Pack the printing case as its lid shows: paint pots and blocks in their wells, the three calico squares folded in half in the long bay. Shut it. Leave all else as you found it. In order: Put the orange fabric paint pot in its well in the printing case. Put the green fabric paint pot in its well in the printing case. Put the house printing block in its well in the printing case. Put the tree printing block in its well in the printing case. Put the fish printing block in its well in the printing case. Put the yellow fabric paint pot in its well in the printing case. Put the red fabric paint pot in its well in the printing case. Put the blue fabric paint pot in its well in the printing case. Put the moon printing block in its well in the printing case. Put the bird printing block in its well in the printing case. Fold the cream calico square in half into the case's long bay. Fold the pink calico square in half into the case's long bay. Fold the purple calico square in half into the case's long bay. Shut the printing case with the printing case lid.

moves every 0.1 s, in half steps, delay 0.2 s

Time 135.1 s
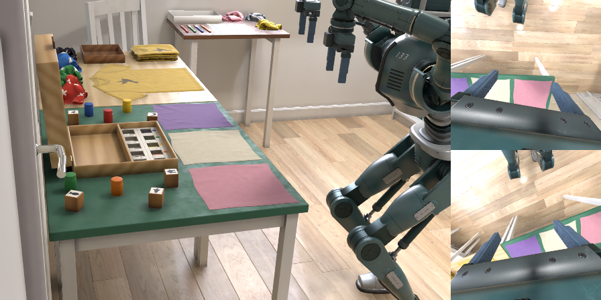C524 R575613733500600500512500401110e612570798 L586619644500600500512500401110e649579606

hold
E502510
E506534
E511568
E516599
E519618
E519619
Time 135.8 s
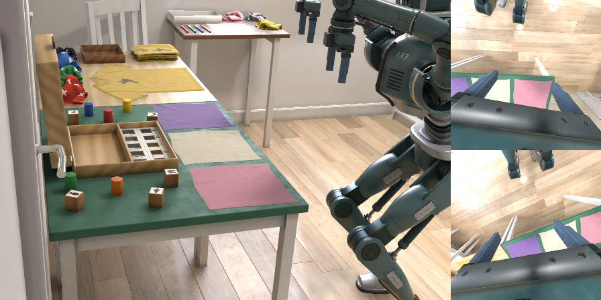C524 R575613733500600500511500401110e612570798 L586619644500600500512500401110e649579606

E517603
E512571
hold
hold
hold
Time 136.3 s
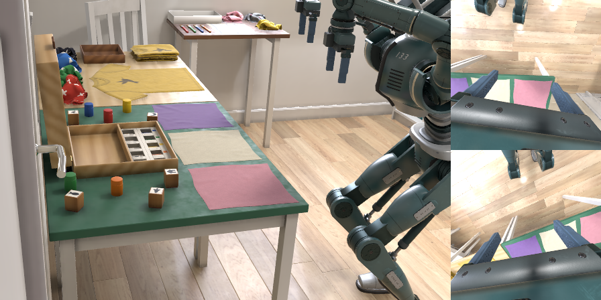C524 R575613733500600500511500401110e612570798 L586619644500600500512500401110e649579606

hold
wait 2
R499502502
R501506511500504494500
R501512521499506487500
R501516529498510483500
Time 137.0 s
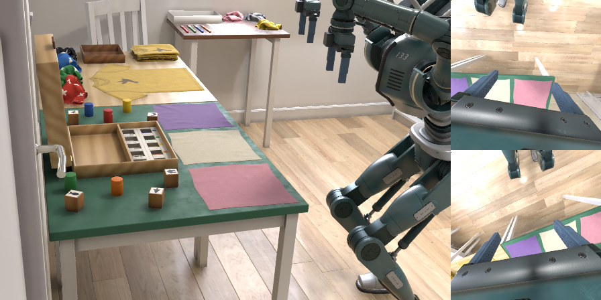C524 R576613734502600500510500401110e611570798 L586619644500600500512500401110e649579606

R502520533497512481500
R503522538497512479500
R503524542498512477500
R503526544498514477500e494522530
R503526544498514475500e497522528
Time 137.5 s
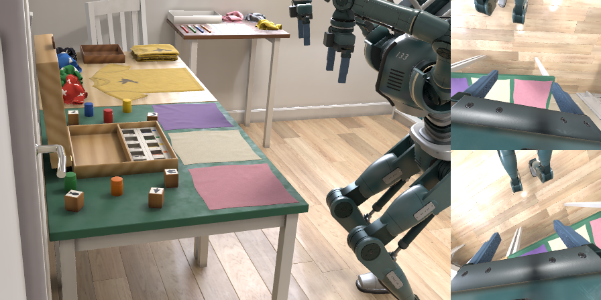C524 R576619743520598497500497400110e609576805 L586619644500600500512500401110e649579606

R502524546496514474500e494526530
R502526548497514472500e494530530
R502526546497516472500
R501524544498516475500
R501522544498514477500
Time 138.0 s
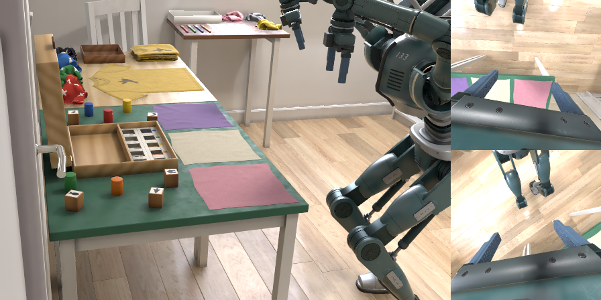C524 R577626756543590490485496401110e607584813 L586619644500600500512500401110e649579606

R502524542498512477500
R501520537497512479500
R500518533499512479500
R501516529498510483500
R500514525498508485500e500510508
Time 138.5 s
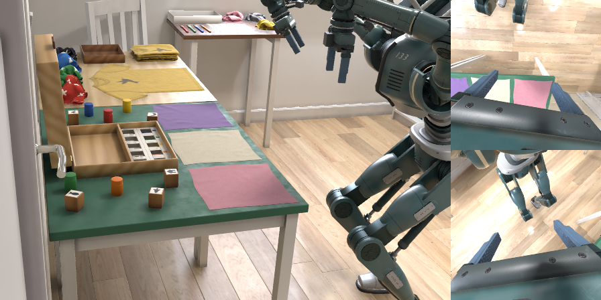C524 R577632766559579482472499404110e606591820 L586619644500600500512500401110e649579606

Re499502502
R499502504
R500500500
hold
hold
B505500501
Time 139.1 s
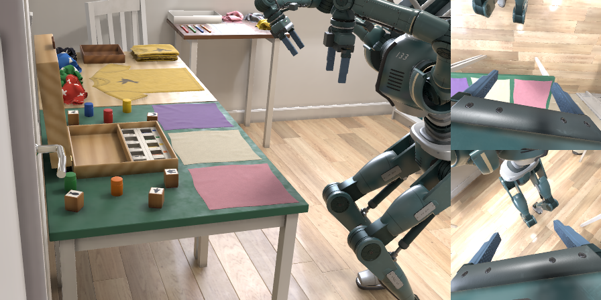C524 R577633770564574479468500405110e606593821 L586619644500600500512500401110e649579606

B514500504
B525500507
B535499509
B544499511
B550499513
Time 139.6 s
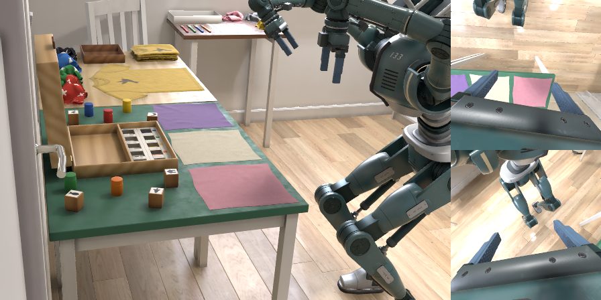C524 R567633767564575480470500405110e595593819 L578619642500600500514500401110e642579605

B556500514
B562500516
B565500517
B568500518
B567500517
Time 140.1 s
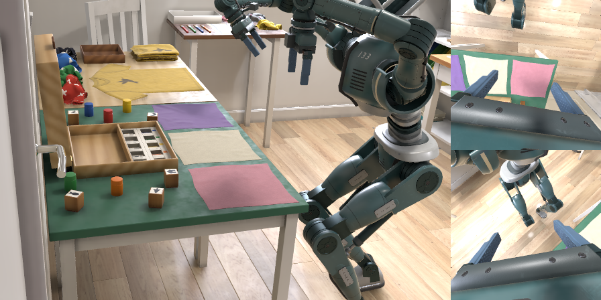C524 R533633756565574483476500403110e558593810 L551619632500600500519500402110e617579599

B567499517
B564499516
B559500516
B553500514
B547500512
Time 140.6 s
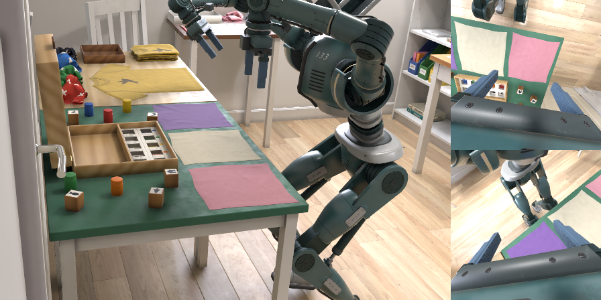C524 R495634743566574488482500402110e518593797 L521619620501600500526500403110e589579591

B539499510
B530499508
B520500505
B510500502
hold
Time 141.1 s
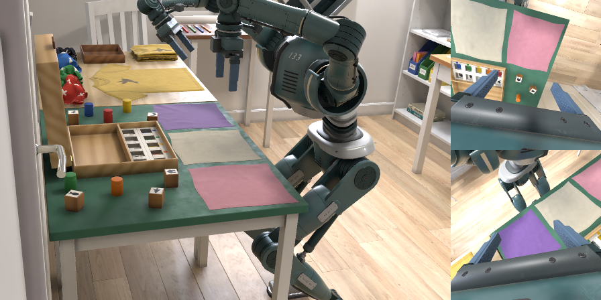C524 R475633734566574490485500401110e495593790 L506619612501600500529500404110e575579585

hold
hold
R500500500
hold
hold
hold
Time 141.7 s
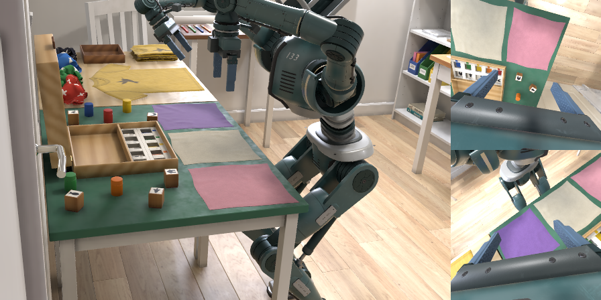C524 R475633734566574490485500401110e495593790 L505619612500600500529500404110e574579585

B500500496
B500500485
B500500470
B500500456
B500500445
B500500437
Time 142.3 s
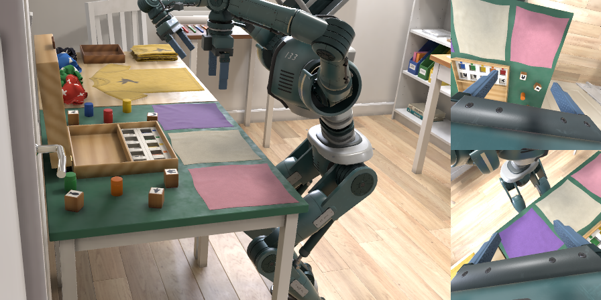C524 R478633743565574485477500403110e502593797 L498619619500600500521500402110e564579587

B500500430
B500500427
B500500428
B500500432
B500500439
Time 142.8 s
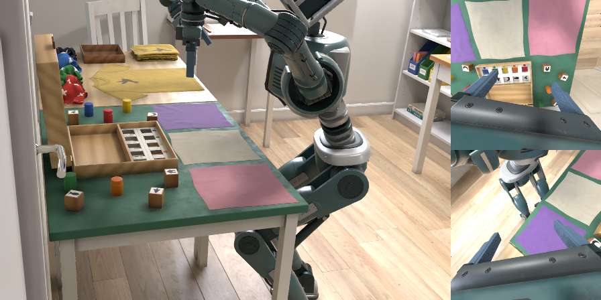C524 R492633769559574468453500412110e529593814 L479619643501600500495500400110e535579595

B500500449
B500500462
B500500476
hold
hold
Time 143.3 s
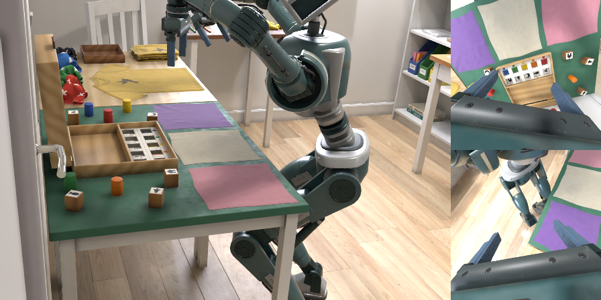C524 R504633784552574459438500421110e549593822 L471619662500600500478500402110e517579606

hold
hold
hold
E502500
E519500
E546500
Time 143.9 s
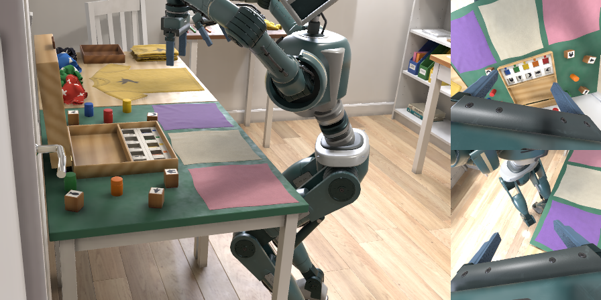C524 R504633784553574459438500421110e549593822 L471619662500600500478500402110e517579605

E574500
E585500
E574500
E547500
hold
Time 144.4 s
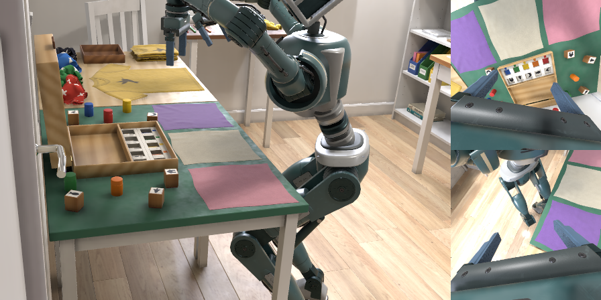C524 R504633784553574459438500421110e549593822 L470619662500600500478500402110e517579605

hold
hold
hold
hold
hold
L498504495499494502500
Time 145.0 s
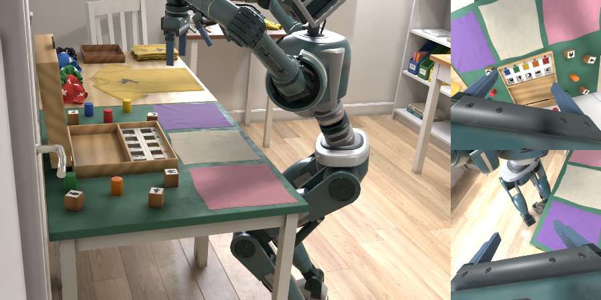C524 R504633784553574459438500421110e549593822 L470619662500600500478500402110e517579605

L495508490501486503497e499512489
L493512485501476503500e500516483
L490516480501468504500e500520481
L489518475502466505500
L488520475502466505497
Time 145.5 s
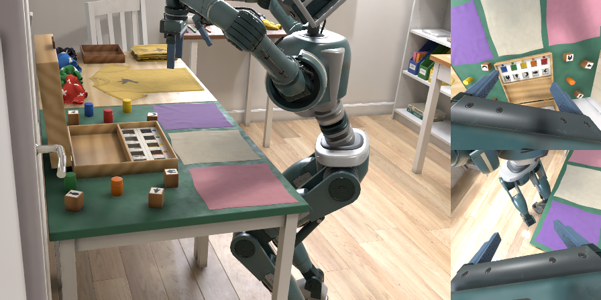C524 R504633784553574459438500421110e549593822 L469621659498600500495500400107e517582602

L488518475502464505500e503520480
L489518477502464505500e501524479
L489520475502464505500e503524480
L488518475502464505496e503524480
L488518475503464503500
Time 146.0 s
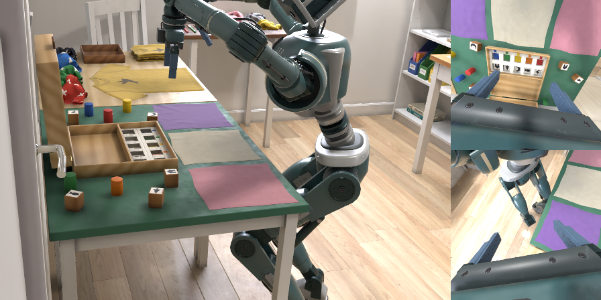C524 R504633784553574459438500421110e549593822 L466627653493600501528503404104e518588597

L488518475503464503500
L489518477504466506500
L489518477504466506496e502530482
L488518475504464506500
L488520475505464504500
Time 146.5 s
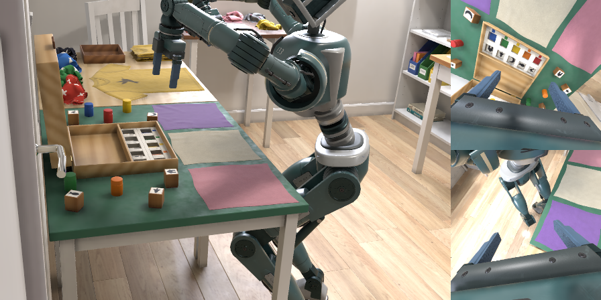C524 R504633784553574459438500421110e549593822 L463632646488599501558508419096e520594592

L489518475505464504500
L489518475504464506497
L489518475504466506500
L488518475505466504500e505526487
L488518475505466504500
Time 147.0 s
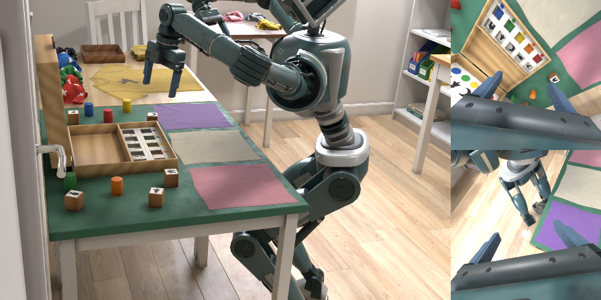C524 R504633784553574459438500421110e549593822 L460637639483599501581515444093e522600588

L488518475506464506496
L489518475506464506500
L489520475507464504500
L487520476507466504500
L488518475507466504496
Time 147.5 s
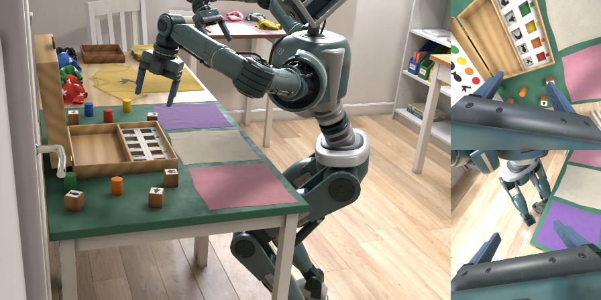C524 R504633784553574459438500421110e549593822 L456642632478598500594521474089e524606584

L489518475506466506500
L489518475508464507500
L488518475509466505500
L488518475507466504496
L488518475507464504500
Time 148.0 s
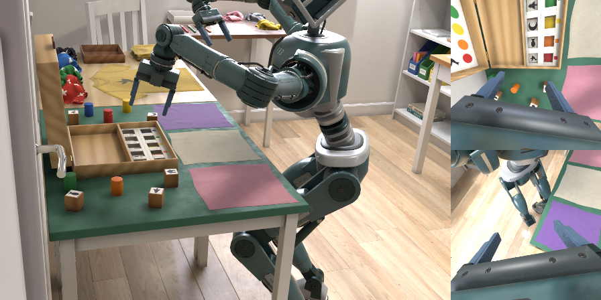C524 R504633784553574459438500421110e549593822 L453647625474596499596526508085e526611582

L489518475509464505500
L489518475508466507500
L489518475508466507497
L488518475511466506500
L488518475511466506500
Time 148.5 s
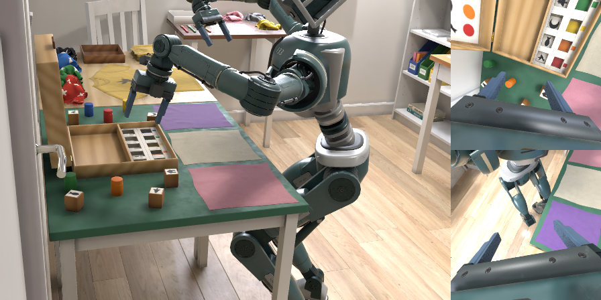C524 R504633784553574459438500421110e549593822 L450652618469595497586530541078e529615580

L489518475508466507500
L489518475508468507496
L489518475511468506500
L488518475511466506500
L488518475510466508500
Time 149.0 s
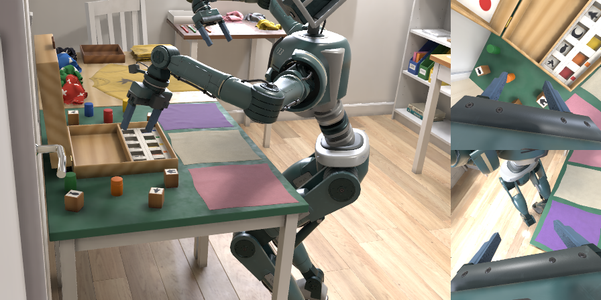C524 R504633784553574459438500421110e549593822 L447657612465593495567529568074e531619578

L488518473510466508496
L490518473510466508500
L489518475510466508500
L489518475512468508500
L488518475513468506496
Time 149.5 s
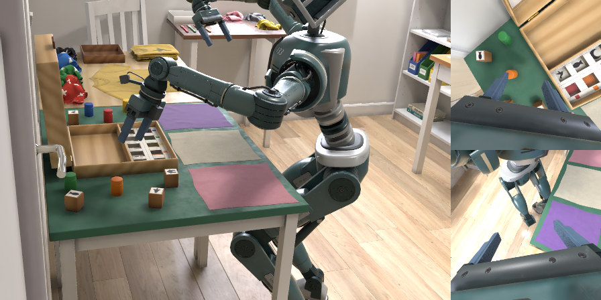C524 R504633784553574459438500421110e549593822 L444662604460591492539525588070e533623577

L488518475513468506500
L489518475512468508500
L489518475512468508500
L488518473512466508497
L488518475512468508500
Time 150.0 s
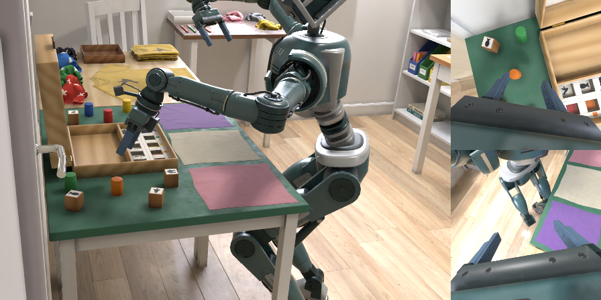C524 R504633783553574459438500421110e549593822 L441667598457590490509515598066e535625576

L489518475512468508500
L489516475512468508500
L489518475512470508497
L492514480508476507500
L496508488506484506500
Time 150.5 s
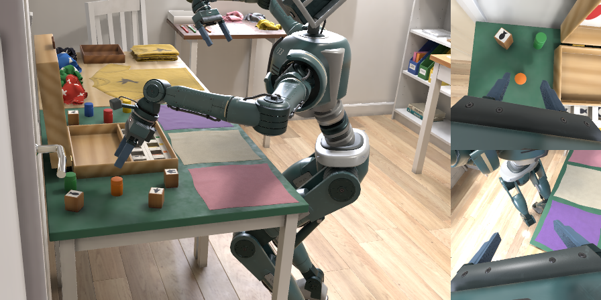C524 R504633784553574459438500421110e549593822 L438672591453587486478503598060e535626576

L498504495
hold
hold
hold
L498514499
L496530499501500498497
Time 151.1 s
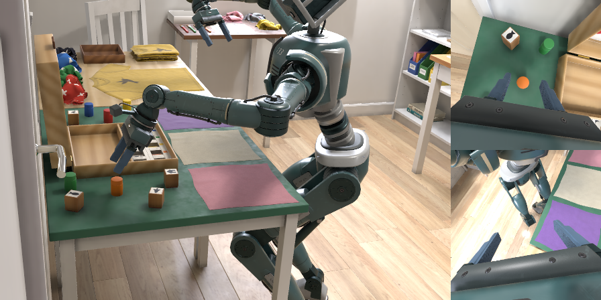C524 R504633784553574459438500421110e549593822 L437673589452586486471500596060e536626576

L497548497
L497558497
L498554495
L497540497
L498520499
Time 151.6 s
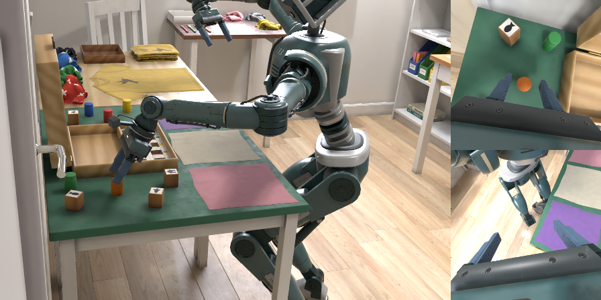C524 R504633784553574459438500421110e549593822 L436684588453587486471500596057e534626577

L500506500500500500497
L500500500500500500497
hold
L500500500500500500497
hold
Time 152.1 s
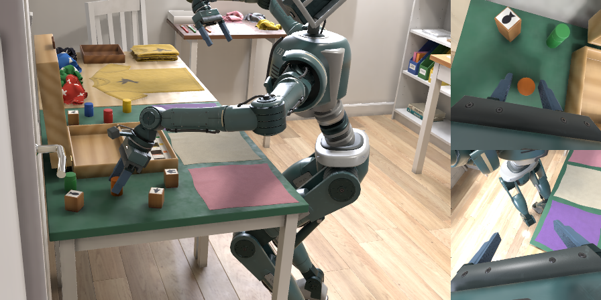C524 R504633784553574459438500421110e549593822 L436688588453587486471500596054e533626577

L500500500500500500497
hold
L500500500500500500497
hold
L500500500500500500497
